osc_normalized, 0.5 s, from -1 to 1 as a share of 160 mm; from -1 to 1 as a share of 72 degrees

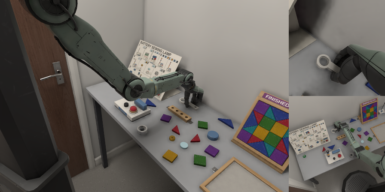R 723 -263 19, 0 0 -100, 92 -39 0, 39, tips 19 27 149, 31 85 150, 8 85 150, -14 49 79. Base. Camera -281 -465 704, 74 39 -54, 47 -88 2

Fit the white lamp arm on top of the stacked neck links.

[0.000, 0.000, 0.000, 0.000, 0.000, 0.000, 0.57, 0.000, 0.042, 0.002, 0.000, -0.054, 0.001, 0.000, -0.044, 0.000, 0.000, 0.000, 0.000, 0.000, 0.000, 0.000]
